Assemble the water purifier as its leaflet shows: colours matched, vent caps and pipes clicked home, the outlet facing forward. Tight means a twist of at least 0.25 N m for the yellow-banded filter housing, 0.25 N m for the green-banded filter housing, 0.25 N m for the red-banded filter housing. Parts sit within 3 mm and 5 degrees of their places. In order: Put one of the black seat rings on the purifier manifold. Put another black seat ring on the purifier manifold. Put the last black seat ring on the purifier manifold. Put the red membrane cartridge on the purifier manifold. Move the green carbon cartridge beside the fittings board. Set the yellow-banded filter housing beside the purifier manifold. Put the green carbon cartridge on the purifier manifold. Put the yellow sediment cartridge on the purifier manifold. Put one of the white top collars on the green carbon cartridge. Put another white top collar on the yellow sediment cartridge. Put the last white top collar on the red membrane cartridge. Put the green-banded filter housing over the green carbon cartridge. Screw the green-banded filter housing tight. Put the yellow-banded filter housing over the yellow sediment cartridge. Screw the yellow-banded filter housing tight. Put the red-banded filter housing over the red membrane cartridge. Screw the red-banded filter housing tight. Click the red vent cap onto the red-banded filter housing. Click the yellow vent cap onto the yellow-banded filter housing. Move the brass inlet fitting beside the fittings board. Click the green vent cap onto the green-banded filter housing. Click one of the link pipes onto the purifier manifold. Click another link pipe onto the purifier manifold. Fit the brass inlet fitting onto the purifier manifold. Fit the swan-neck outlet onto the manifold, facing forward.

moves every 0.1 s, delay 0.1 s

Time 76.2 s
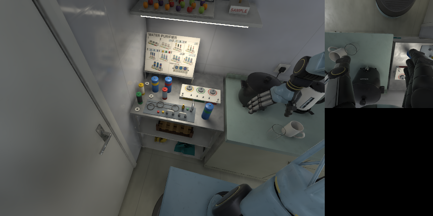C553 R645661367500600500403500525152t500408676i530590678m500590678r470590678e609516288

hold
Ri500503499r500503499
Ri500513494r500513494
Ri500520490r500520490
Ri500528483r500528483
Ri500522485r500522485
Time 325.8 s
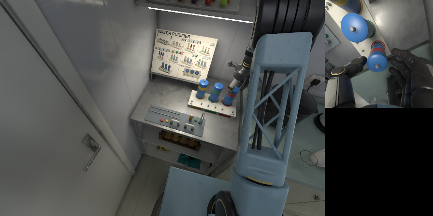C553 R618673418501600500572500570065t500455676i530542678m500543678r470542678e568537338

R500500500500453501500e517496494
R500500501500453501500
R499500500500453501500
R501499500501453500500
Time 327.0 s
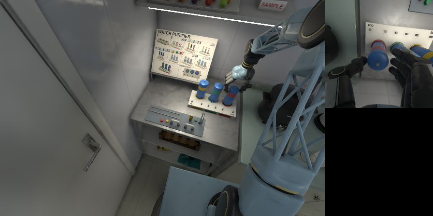C553 R617673418500600500402500518065t500455676i530542678m500543678r470542678e593534329

R499500499500453501500
R501500499500452501500
R501501499500452500500
R500500500500453500500
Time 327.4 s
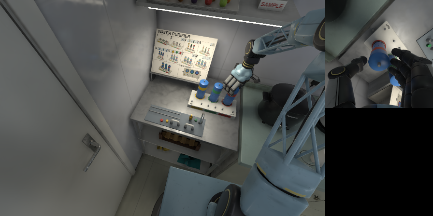C553 R617672418500600500415500448065t500455676i530543678m500543678r470542678e602535326

R500500500500454500500
R501500500500461500500
R500500500500471501500
R500499500500484501500
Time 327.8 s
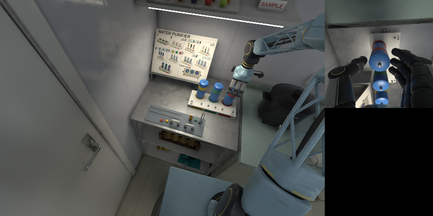C553 R617672418500600500463500407065t500455676i530543678m500543678r470542678e610537323

hold
hold
hold
Rt500504500i500497500m500496500r500497500
Rt500507500i500493500m500493500r500493500
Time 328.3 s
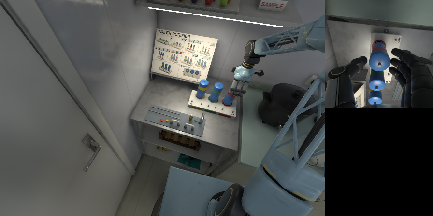C553 R617672418500600500471500404065t500455676i530543678m500543678r470542678e612538323

R500500500500501500500t500510500i500490500m500490500r500490500
R500500500500503500500t500507500i500494500m500494500r500494500
R500500500500512500500t500506498i500499499m500497499r500499499
R500500500500523500500t500516495i500495498m500490497r500496498e486495504
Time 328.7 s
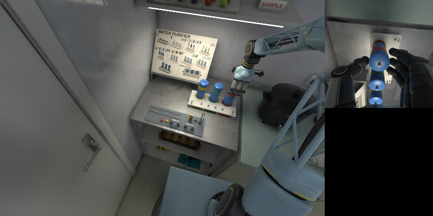C553 R617672418500600500469500405054t500462676i530534678m500539679r470534678e612538323

R499500500500535499500t500527490i500489497m500484496r500489497
R499500500500543499500t500528490i500489497m500482496r500489497
R498500500500547500500t500530489i500488497m500477495r500488497
R497499500500548500500t500530490i500490498m500475495r500492499
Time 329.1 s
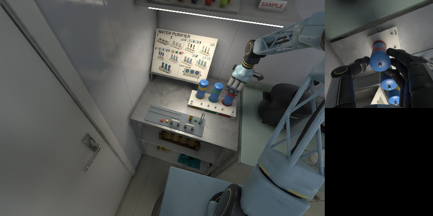C553 R618673418500600500428500431051t500465675i530528676m500540678r470526675e605536325

R497499500500548499500
R496499501500548499500
R496499502500548499500
R497500502500548499500
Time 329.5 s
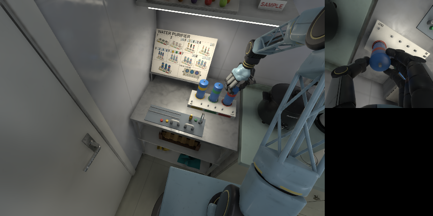C553 R618673418499600500400499497050t500465675i530526676m500539678r470523676e597535328

R496500503500548499500
R497500504500548499500
R497500504500547499500t500530490i500494498m500477495r500497499
R497500504500547499500
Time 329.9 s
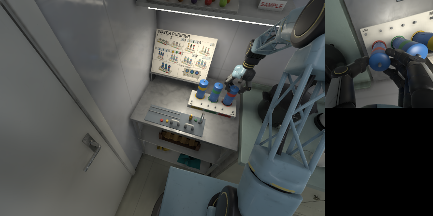C553 R618673418500600500424500564050t500464675i530525676m500538678r470523676e589534331

R498500505500548499500
R498500505500548499500t500529490i500495499m500479495r500498499e476503510
R499500505500548499500e476504510
R499500506500548500500e479504510
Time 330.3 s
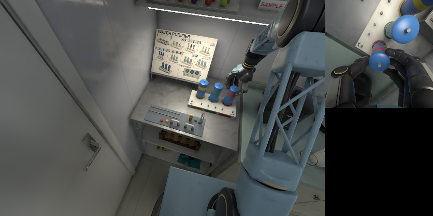C553 R618673417500600500486500599050t500464676i530525676m500538678r470523675e580534334

R500500506500548500500i500496499
R500500505500548499500m500480496
R501500505500548499500
R501500505500548499500
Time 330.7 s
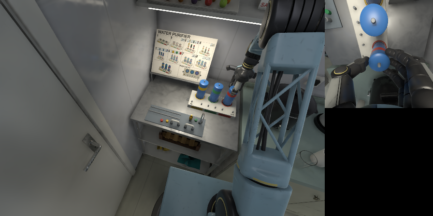C553 R617673417500600500555501583051t500464676i530525676m500537678r470523675e571536337

R502500505500548499500
R502500504500548499500
R502500504500548500500
R503500503500548500500e479511510
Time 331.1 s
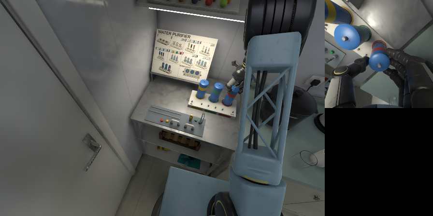C553 R617673417500600500597500525051t500464676i530525676m500538678r470523675e563538340

R503500503500548499500
R503500503500547499500
R503500502500546500500t500527491m500478495
R503500501500546500500
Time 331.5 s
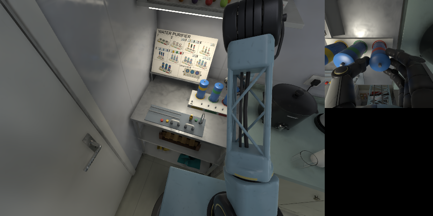C553 R617673418500600500589500454051t500465675i530525676m500539679r470524676e554542343

R503500501500546500500
R503500500500546500500
R502500499500546500500
R502500499500546500500t500525492m500478495e481515509
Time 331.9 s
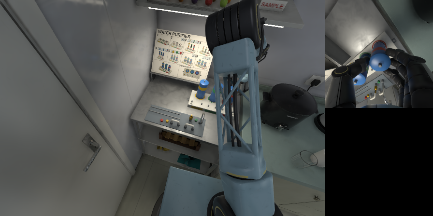C553 R617673418500600500539500408051t500465675i530526676m500539679r470524676e546547347

R501500499500545500500
R500500499500545500500
R500500499500543500500
R499500499500537500500
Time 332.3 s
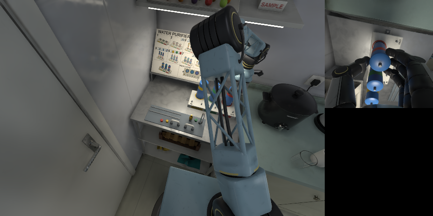C553 R617673418500600500471500404051t500465675i530526676m500539679r470524676e538554350

R499500499500529500500
R499500499500516500500
R498500499
hold
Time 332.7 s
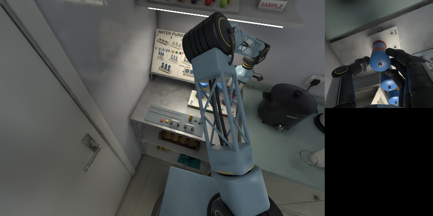C553 R618673418500600500433500425051t500465675i530526676m500539679r470524676e534558352

hold
Rt500513497i500497499m500489498r500498500
R499500499t500501500i500499500m500499500r500500501
Rt500499500i500501500m500501500r500501500
R499500499500499500500
Rt500500499i500502500m500501500r500502500
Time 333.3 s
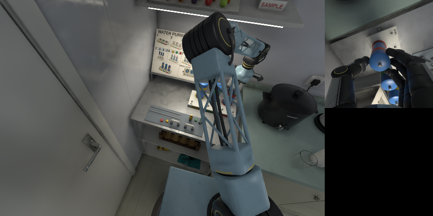C553 R618673418500600500433500426055t500463676i530527677m500540679r470525676e535558352

R499500500500497500500m500501500r500502500
R499500500500488500500t500497500i500506500m500505500r500506500
R500500500500478500500t500492500i500513501m500507500r500514501e505495498
R501500499500467500500t500491500i500513501m500505500r500514502
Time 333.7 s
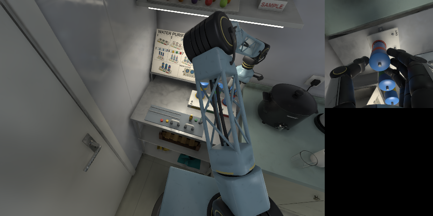C553 R617673418500600500443500418059t500461676i530531677m500543679r470529676e535557352

R501500500500459500500t500494500m500502499
R501499500500456500500t500499500m500499499r500506501
R501499500500455500500m500498499
R500500500500455501500m500497500e516487492
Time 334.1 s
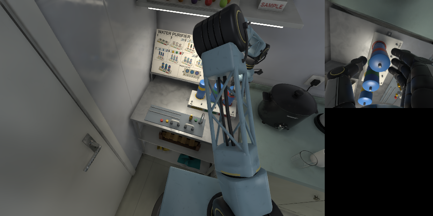C553 R618673418500600500502500400068t500454676i530542678m500546678r470541678e541552349

R501500500500455501500
R501500500500455500500
R500499500501455500500m500499500
R500499499500454501500
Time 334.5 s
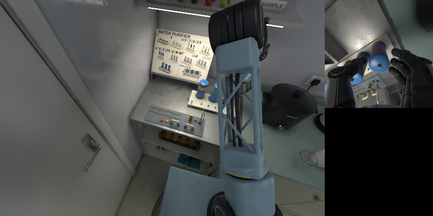C553 R618673418500600500565499424065t500455676i530542678m500543678r470542678e548546346

R501499500500454501500
R501500501500454500500e517492493
R500499500501453500500
R500500500500453501500
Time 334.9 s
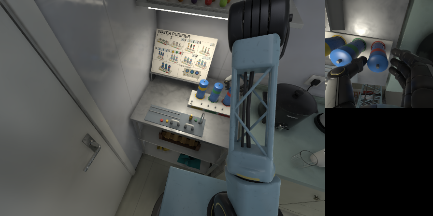C553 R618673418500600500599500485065t500455676i530542678m500543678r470542678e557541343

R501500500500453501500
R500500501500452501500
R499499500500452500500
R500499500500453500500e516494493
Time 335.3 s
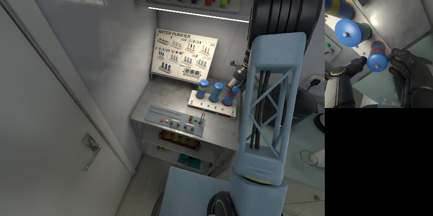C553 R618673418500600500583500556065t500455676i530542678m500543678r470542678e566538339

R500500500500453501500
R500500501500453501500
R501500501501453501500
R500499500501453500500
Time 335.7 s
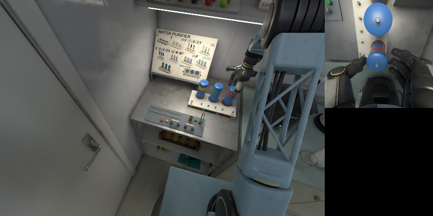C553 R618673419500600500525500597065t500454676i530542678m500543678r470542678e574536336

R499499500500452500500
R499500500500452500500
R500500500500453501500e516499494
R500500499500453501500
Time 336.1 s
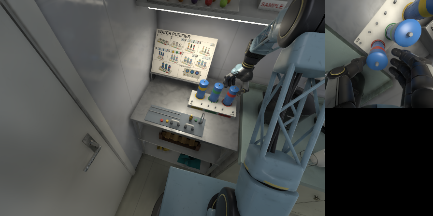C553 R618673419500600500454500589065t500455676i530542678m500543678r470542678e583534333

R499500499500453500500
R499501499500453500500
R500500499500452500500i500501501
R500500499500452500500
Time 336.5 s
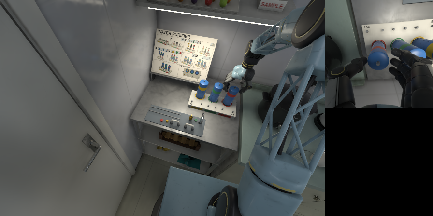C553 R618673418500600500407500536065t500455676i530542678m500543678r470542678e591534330

R500500499500453501500
R500500500500453501500
R500500500500453500500
R500500499500453500500
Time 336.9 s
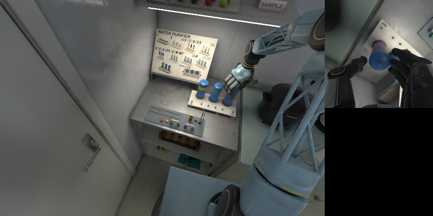C553 R617673418500600500407500464065t500455676i530543678m500543678r470541678e600535327

R500499499500453500500
R501500499500454500500
R500500500500461501500
R500500500500471501500
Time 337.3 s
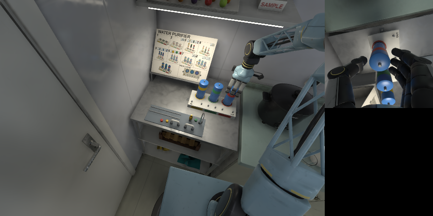C553 R617673418500600500452500412065t500455676i530543678m500543678r470542678e608537324

R501500500500484500500
hold
hold
hold
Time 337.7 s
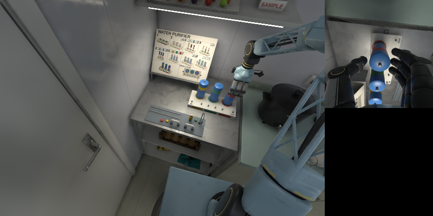C553 R618673418500600500471500404065t500455676i530543678m500543678r470542678e612538323

Rt500502500i500498500m500498500r500498500
Rt500505500i500494499m500495500r500495500
Rt500508500i500491499m500492500r500492500
R500500500500503500500t500511500i500489500m500489500r500489500
R500500500500512500500t500502500i500499500m500499500r500499500e492497502
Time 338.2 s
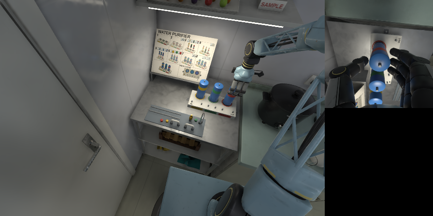C553 R618673418500600500470500405057t500460676i530536678m500540678r470537678e612538323

R500500501500523500500t500509498i500498499m500495499r500498499
R499500501500535500500t500520494i500494498m500488497r500494498
R500500500500544500500t500528490i500488497m500483496r500487497
R499499500500547499500t500525491m500482496r500489497
